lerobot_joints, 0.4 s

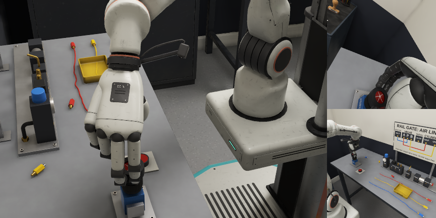R joints -23 4 107 21 53 -77, 522 312 129, 1 -1 -100, 40 92 0, 45, tips 21 33 176, 34 99 178, 9 100 178, -14 61 80, -31 59 72. Torso joints 361. Camera 677 1016 786, -25 -77 -59, -95 30 0
{"j1.pos": -23.1, "j2.pos": 4.1, "j3.pos": 106.9, "j4.pos": 20.7, "j5.pos": 53.0, "j6.pos": -77.0, "grip.pos": 33, "thumb_x.pos": 21.3, "thumb_y.pos": 33.2, "thumb_z.pos": 176.3, "index_x.pos": 34.0, "index_y.pos": 99.0, "index_z.pos": 178.1, "middle_x.pos": 8.8, "middle_y.pos": 99.8, "middle_z.pos": 177.6, "ring_x.pos": -14.0, "ring_y.pos": 60.7, "ring_z.pos": 79.5, "little_x.pos": -31.2, "little_y.pos": 59.2, "little_z.pos": 72.4, "t1.pos": 361.2}

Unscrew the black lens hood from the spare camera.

{"j1.pos": -20.1, "j2.pos": 16.9, "j3.pos": 90.8, "j4.pos": 14.4, "j5.pos": 84.7, "j6.pos": -120.1, "grip.pos": 22, "thumb_x.pos": 23.3, "thumb_y.pos": 57.1, "thumb_z.pos": 171.3, "index_x.pos": 32.0, "index_y.pos": 84.8, "index_z.pos": 174.9, "middle_x.pos": 8.8, "middle_y.pos": 88.8, "middle_z.pos": 174.6, "ring_x.pos": -14.1, "ring_y.pos": 60.3, "ring_z.pos": 79.8, "little_x.pos": -30.1, "little_y.pos": 59.2, "little_z.pos": 72.8, "t1.pos": 361.3}
